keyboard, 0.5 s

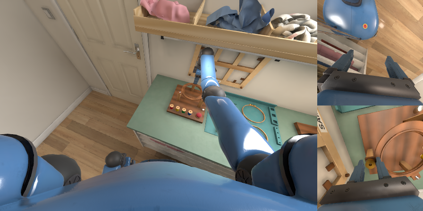R 299 598 628, 0 100 0, -35 0 -94, 36. L -212 789 60, 0 100 0, -100 0 0, 94. Base. Camera 1560, 0 84 55, 100 0 0

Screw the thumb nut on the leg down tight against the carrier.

R> r1 q59
